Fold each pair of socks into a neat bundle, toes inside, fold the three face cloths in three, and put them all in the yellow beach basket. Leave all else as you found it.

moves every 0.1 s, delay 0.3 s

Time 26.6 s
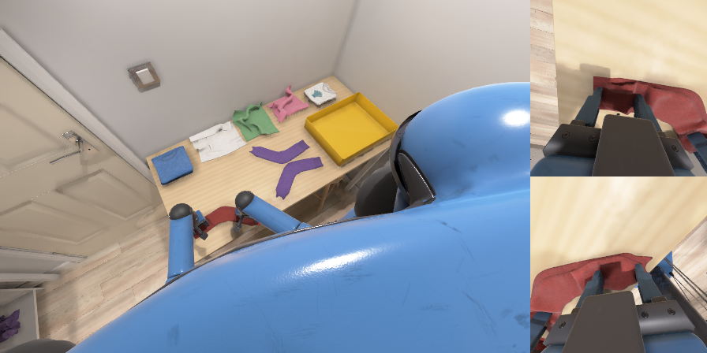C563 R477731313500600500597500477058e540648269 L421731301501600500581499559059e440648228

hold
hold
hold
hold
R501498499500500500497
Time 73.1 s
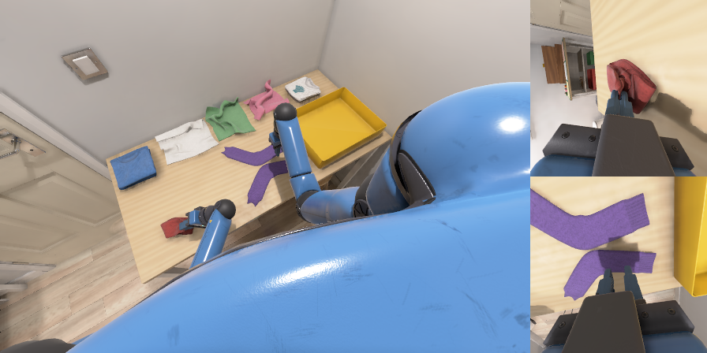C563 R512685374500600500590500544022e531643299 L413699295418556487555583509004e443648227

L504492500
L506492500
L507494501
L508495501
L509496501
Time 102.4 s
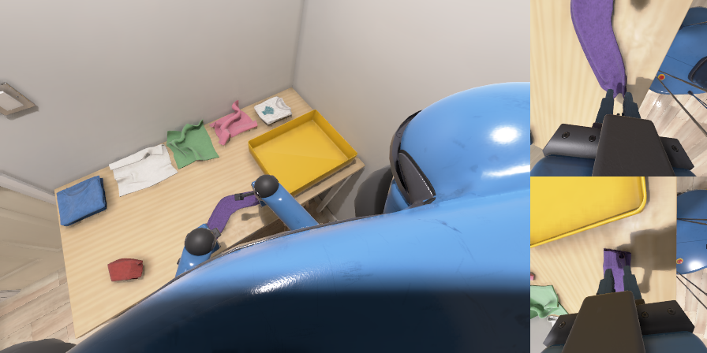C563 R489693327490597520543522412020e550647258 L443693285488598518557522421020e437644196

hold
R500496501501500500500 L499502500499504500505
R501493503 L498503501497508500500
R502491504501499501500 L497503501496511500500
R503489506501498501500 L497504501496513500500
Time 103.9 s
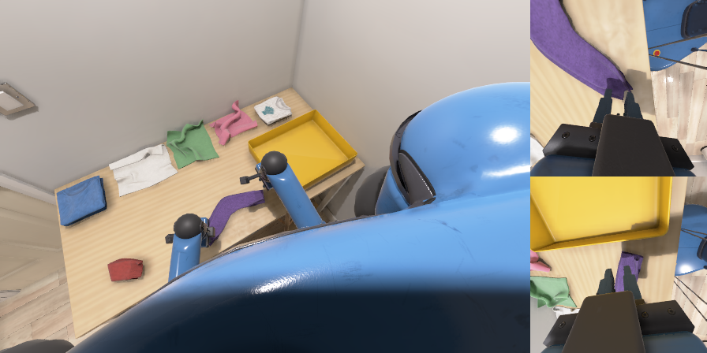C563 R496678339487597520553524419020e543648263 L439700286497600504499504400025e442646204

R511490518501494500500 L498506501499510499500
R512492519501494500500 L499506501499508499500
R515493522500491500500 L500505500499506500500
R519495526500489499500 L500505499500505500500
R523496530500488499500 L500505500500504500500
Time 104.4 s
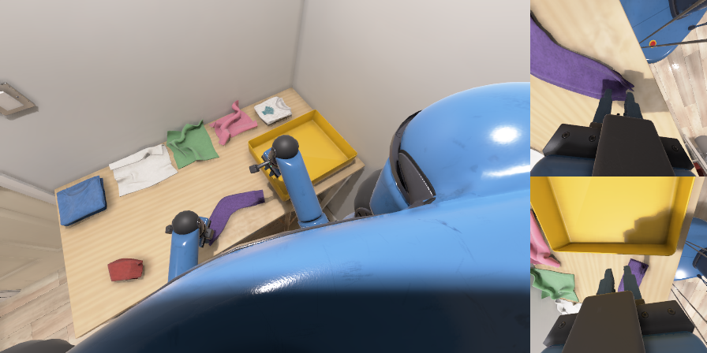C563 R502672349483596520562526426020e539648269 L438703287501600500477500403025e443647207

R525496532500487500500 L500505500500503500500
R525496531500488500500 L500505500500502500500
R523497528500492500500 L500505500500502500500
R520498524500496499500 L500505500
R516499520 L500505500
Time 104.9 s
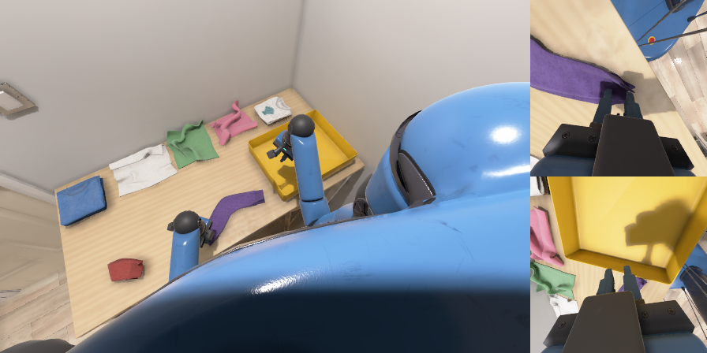C563 R513670363479597516576526441020e537647284 L438706287500600500470500405025e443647207

R512500515 L500504499
R508500511 L500503499
R504499506
hold
hold
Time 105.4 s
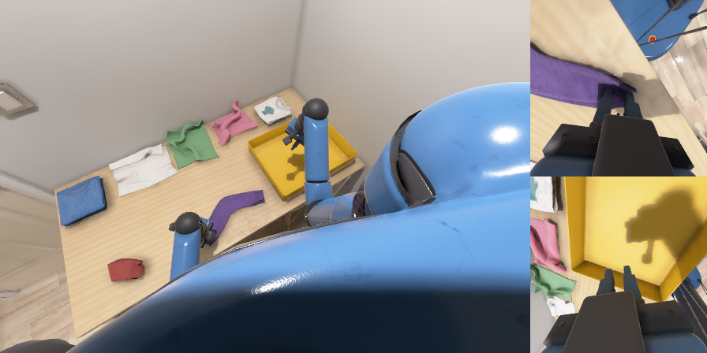C563 R522669375479597514580526446020e538645294 L438708287500600500469500405025e443647207

hold
R500500500 L500501500500500500497
L500501500500500500508
hold
L500501499499500500497
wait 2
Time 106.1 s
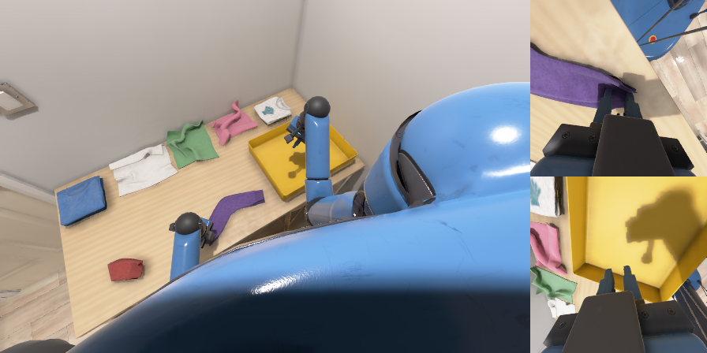C563 R523669376479597514580526446020e538645294 L438708287501600501469501405022e443647207

L500501499500500500508
L500501499500500500497
hold
hold
hold
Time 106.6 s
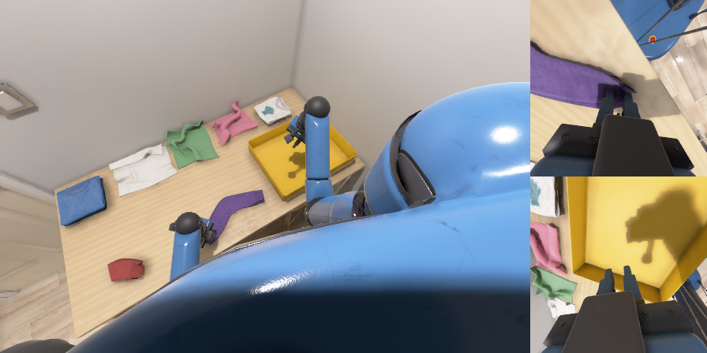C563 R523669376479597514580526446020e538645294 L438708287501600500468501405020e443647207

L500501500500500500497
hold
L500501499499500501497
hold
L500502499500500500497
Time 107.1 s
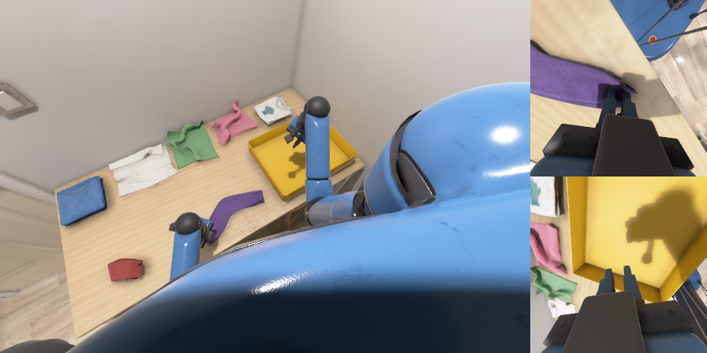C563 R523669376479597514580526446020e538645294 L438708287501600501468501405014e443647207

hold
L500501499500500500497
hold
hold
hold
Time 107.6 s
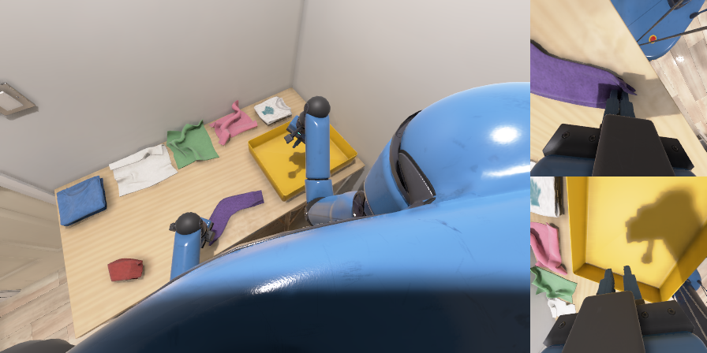C563 R523669376479597514580526446020e538645294 L438708287500600501468501405000e443647207

hold
L500498499
L500496499
L500494500
L500493500
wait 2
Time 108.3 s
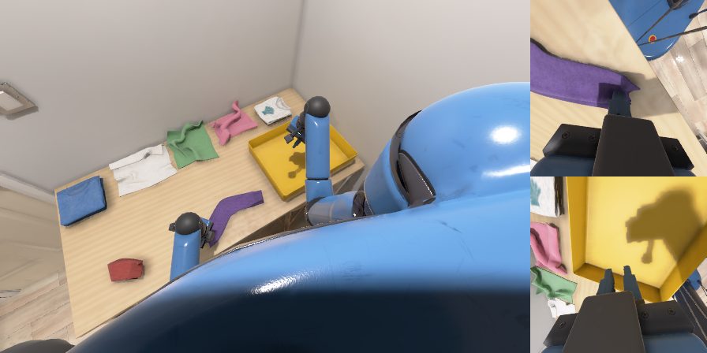C563 R523669376479597514580526446020e538645294 L438707286500600500468500405000e443647206

hold
L500500501500500500528
L500500502
L501500503
L502499504
L501499504
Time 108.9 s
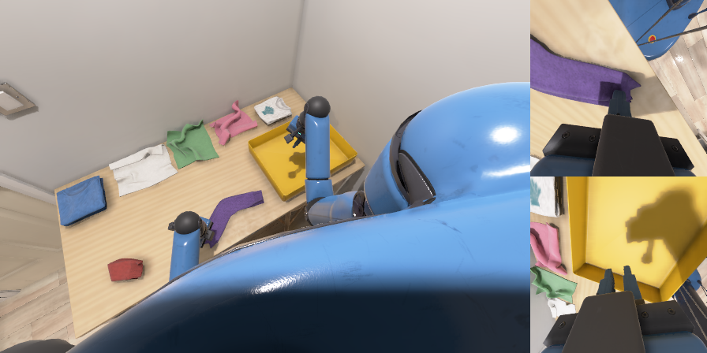C563 R523669376479597514580526446020e538645294 L438706287500600500468500405010e443647207

L501500503
hold
hold
hold
L500503500
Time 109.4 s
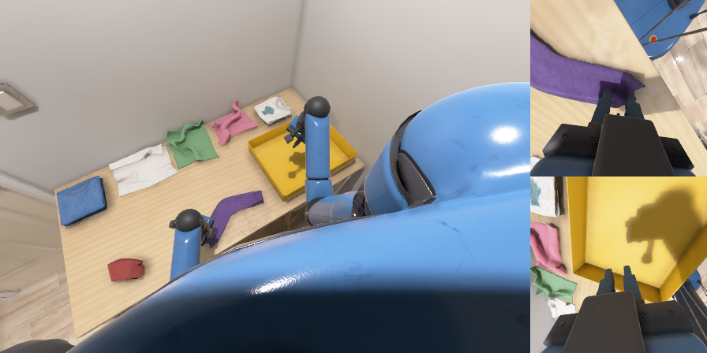C563 R523669376479597514580526446020e538645294 L439706289500600500468500405028e442647208

L500506500
L500506500
L500505500
L500503500
hold
hold
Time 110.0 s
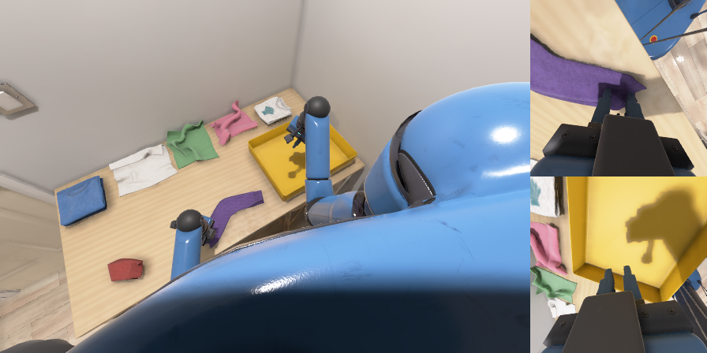C563 R523669376479597514580526446020e538645294 L439708289500600500468500405028e442647209

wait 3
L500502499499500500497
hold
hold
L500501500500500500496
hold
L499502499500500500497
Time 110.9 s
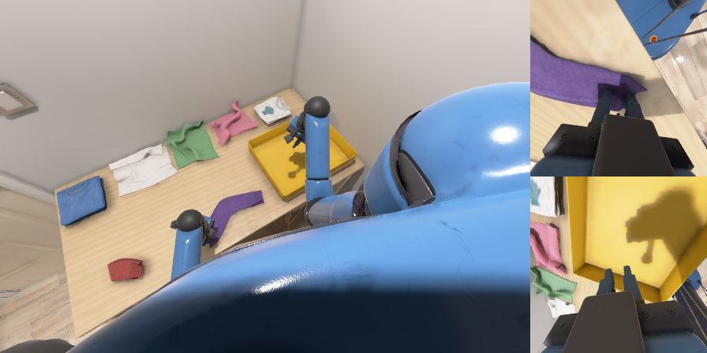C563 R523669376479597514580526446020e538645294 L439708289500600500468500405025e442647209

hold
L500501499500500500497
hold
L500502499499500500497
hold
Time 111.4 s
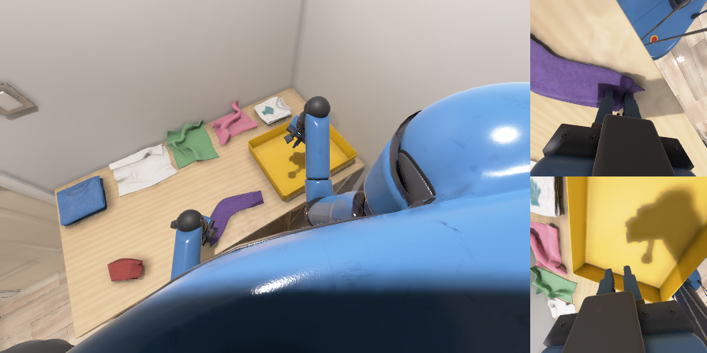C563 R523669376479597514580526446020e538645294 L439708289500600501468501405019e442647209

L500501499500500500497
hold
L500502499500500500497
hold
L500502499499500500497
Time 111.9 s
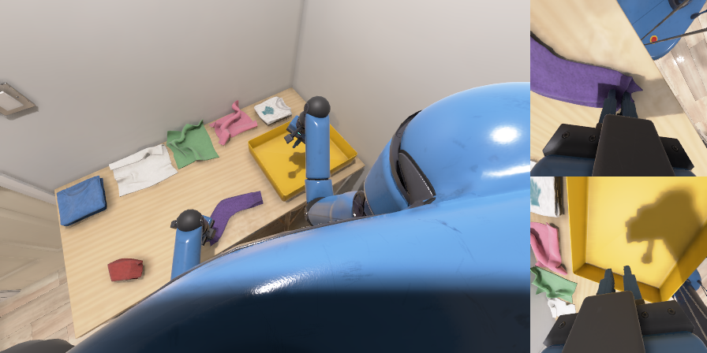C563 R523669376479597514580526446020e538645294 L439708289500600501468501405013e442647209

hold
hold
hold
hold
hold
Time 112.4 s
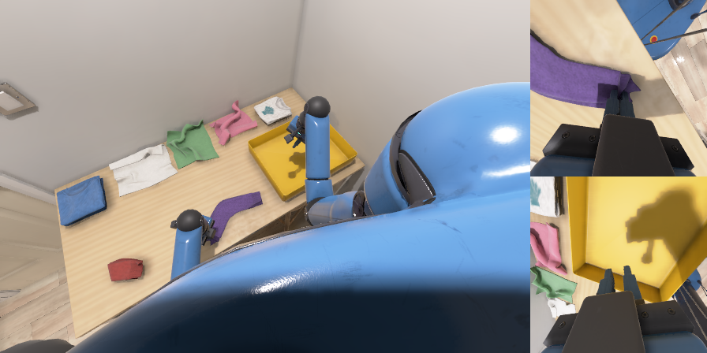C563 R523669376479597514580526446020e538645294 L439708289500600500469500405007e442647209

L500497500
L501492502500501501500
L502488506501502501500
L503485508501503501500
L504484509500504502500
L505483511500505502500
L505484513501506502500
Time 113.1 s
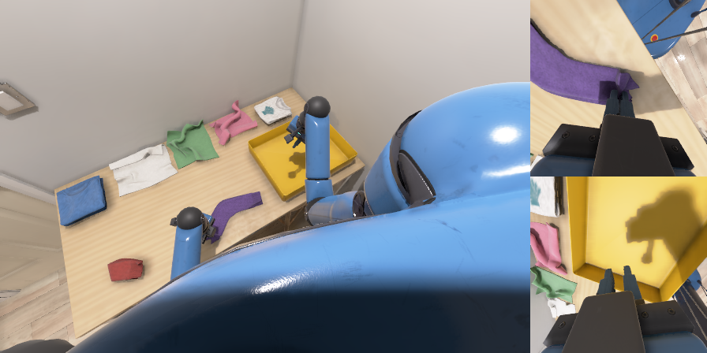C563 R523669376479597514580525446020e538645294 L440703291499600501465500406006e442647211

L506485515501508503500
L507485518500510504500
L508485520500511504500
L509488520499512504500
L510492518498511504500
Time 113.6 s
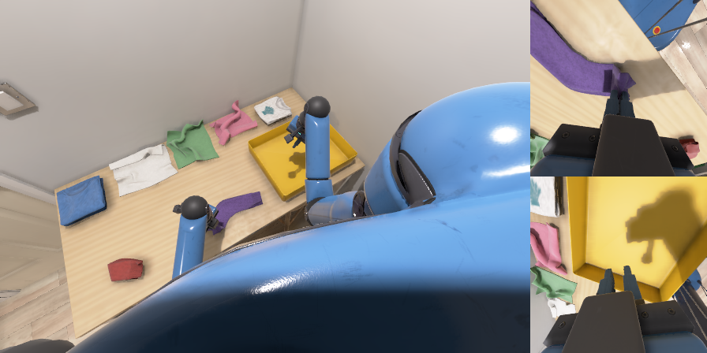C563 R523669376479597514580526446020e538645294 L443694300493600502451499413006e441648219

L510497515497509504500
L510501513496508505500
L511503512495507506497
L511504511494507506500
L510504510492506506500
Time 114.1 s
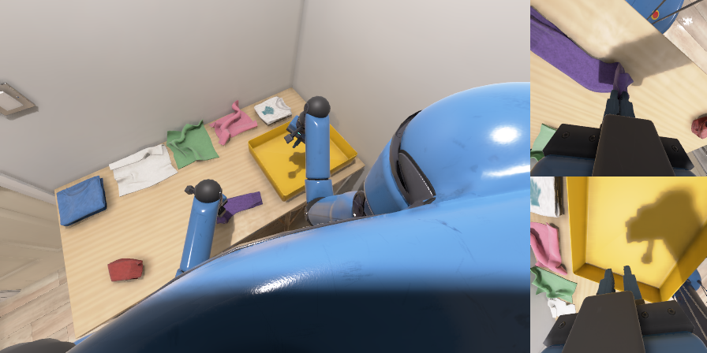C563 R523669376479597514580525446020e538645294 L448692308485599500437490423006e443648231

L510505509492505507500
L510506508492504507500
L510506508492503507500
L509507507491502508500
L508509507490502508508
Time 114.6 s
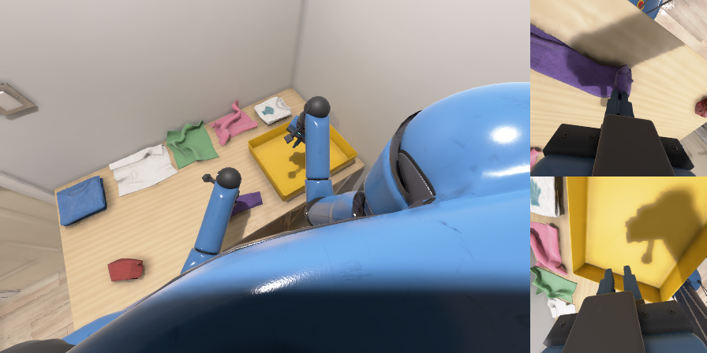C563 R523669376479597514580525446020e538645294 L454694314472595488432471432005e448645244

L508510507489502509500
L509511506488501509500
L508511505489500509508
L507510505490500508500
L505509504492500506500
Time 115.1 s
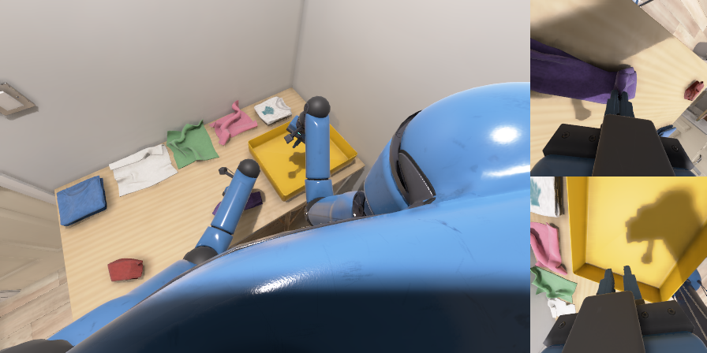C563 R523669376479597514580525446020e538645294 L459700318455583468438445444005e456638261

L504506501494500505500
hold
L500500500
hold
hold
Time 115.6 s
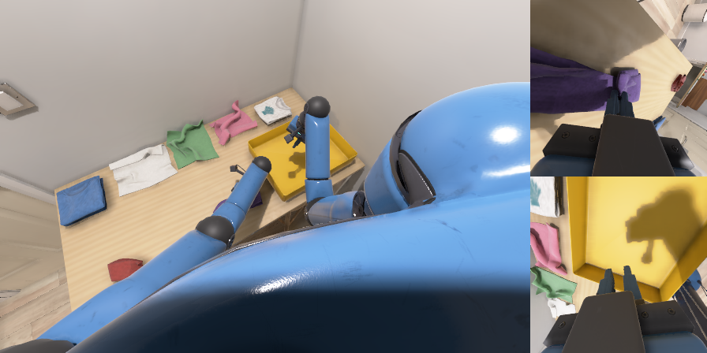C563 R523669376479597514580525446020e538645294 L461704319447574459444433451005e464628275

L500500500499500500519
hold
hold
hold
hold
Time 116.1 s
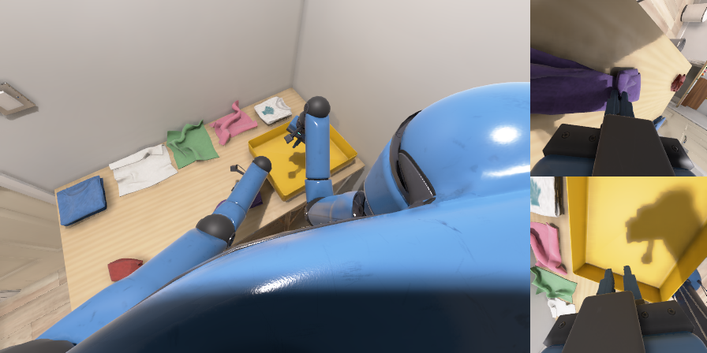C563 R523669376479597514580526446020e538645294 L461704319447574459444433452005e464628276

hold
L500499500
hold
L501499500
L501498500
L501498501
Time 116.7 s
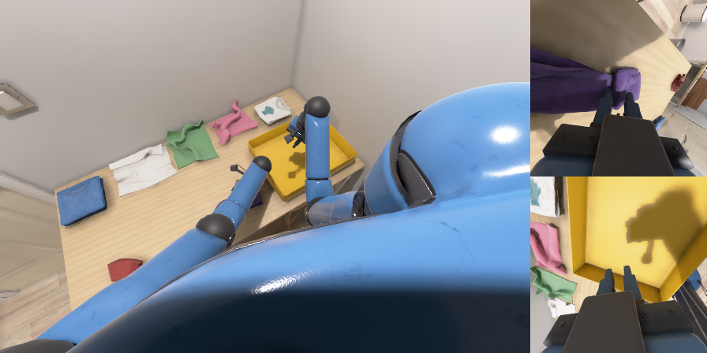C563 R523669376479597514580526446020e538645294 L461704319447574459444433452024e464628276

L503499503501500499500
L505498505502500498500
L507498507503500497500
L509498508504500495500
L510498508505500494500
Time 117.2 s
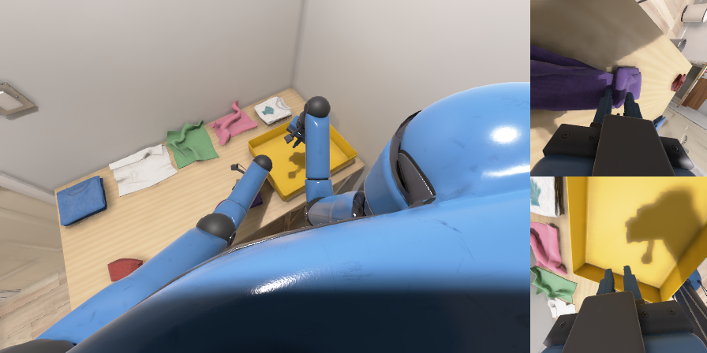C563 R523669376479597514580526446020e538645294 L462703321448576460443435451024e464627277

L510498507505500494500
L510497505505501493500
L510497503505502492500
L510496502505504490500
L511494502505505489500
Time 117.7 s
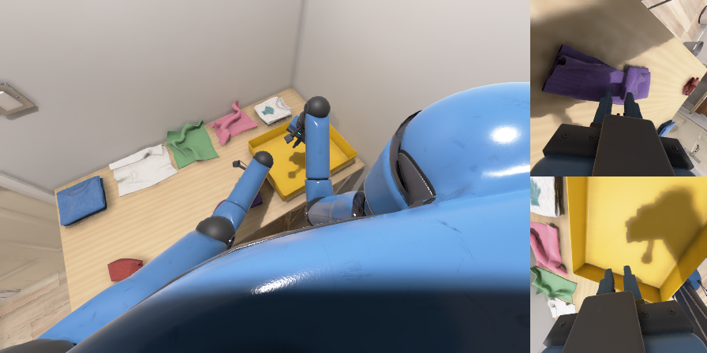C563 R523669376479597514580526446020e538645294 L468702325457584467436446446024e463630273

L511493501505507488500
L511493501506508487500
L511493501506509487500
L511492500506510487500
L510492500506510488500
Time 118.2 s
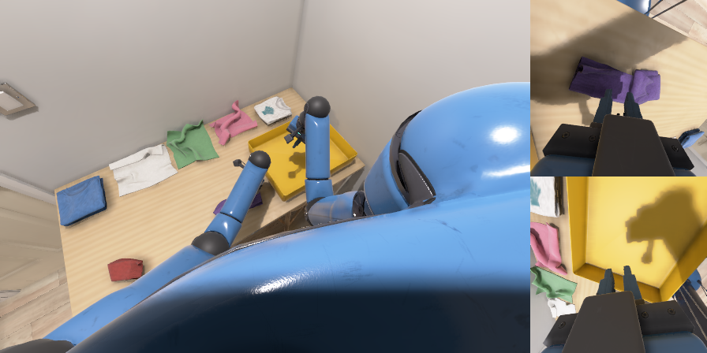C563 R523669376479597514580526446020e538645294 L475698326476595482419470450024e459637264

L509493499506509489500
L509494499506509490500
L507495499505508492500
L505496500504506494500
L504497500503504496500
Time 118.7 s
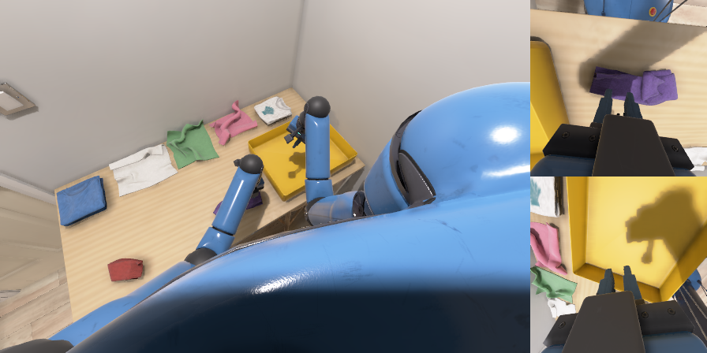C563 R523669376479597514580526446020e538645294 L480694326493600495407492463024e454642255

L502498499501502498500
hold
hold
hold
L503506502500501500504
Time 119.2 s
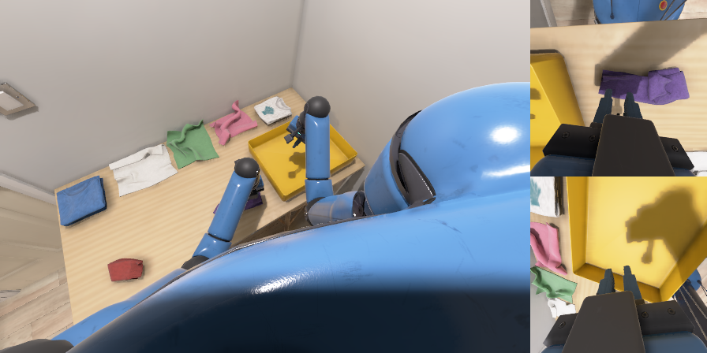C563 R523669376479597514580526446020e538645294 L481693326500600500405500469024e453643252

L507513504500502500500
L509518506500503500500
L509520506500503500500
L507519505
L505517503501502499500
L503514501
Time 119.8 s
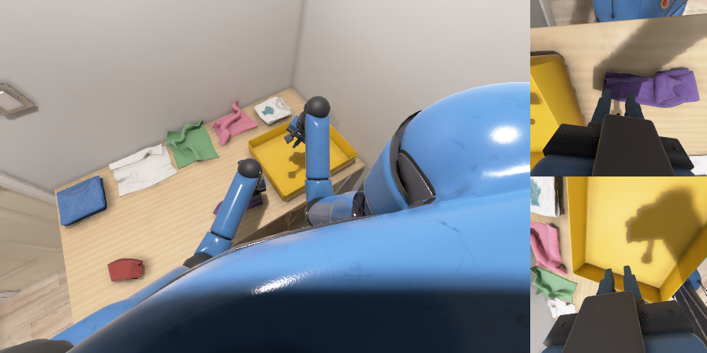C563 R523669376479597514580526446020e538645294 L484699328500600500404500473028e455642254

L501511500500500500500
L500508500
L500506500
L500503500
hold
